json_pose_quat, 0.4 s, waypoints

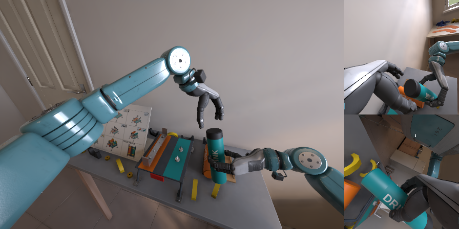R 497 -175 963, 78 52 -34, -55 83 1, 50, tips 17 14 124, 24 79 125, 7 79 125. L 531 -139 1098, -25 -16 -95, -57 82 1, 78, tips 15 -1 124, 24 -93 126, 6 -93 125. Base. Head -1 28. Camera 196 -2 1303, 88 -1 -48, -2 -100 0
{"right": {"position": [0.497, -0.175, 0.963], "rotation": [0.547, -0.235, 0.785, 0.169], "gripper": 0.050, "thumb": [0.017, 0.014, 0.124], "index": [0.024, 0.079, 0.125], "middle": [0.007, 0.079, 0.125]}, "left": {"position": [0.531, -0.139, 1.098], "rotation": [0.148, 0.298, -0.942, 0.041], "gripper": 0.078, "thumb": [0.015, -0.001, 0.124], "index": [0.024, -0.093, 0.126], "middle": [0.006, -0.093, 0.125]}, "base": [0.000, 0.000, 0.000], "head": [-0.017, 0.496]}

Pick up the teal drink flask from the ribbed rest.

{"right": {"position": [0.493, -0.172, 0.965], "rotation": [0.559, -0.242, 0.774, 0.176], "gripper": 0.035, "thumb": [0.016, 0.039, 0.119], "index": [0.023, 0.066, 0.123], "middle": [0.006, 0.066, 0.122]}, "left": {"position": [0.532, -0.145, 1.098], "rotation": [0.148, 0.300, -0.941, 0.044]}, "head": [-0.016, 0.496]}
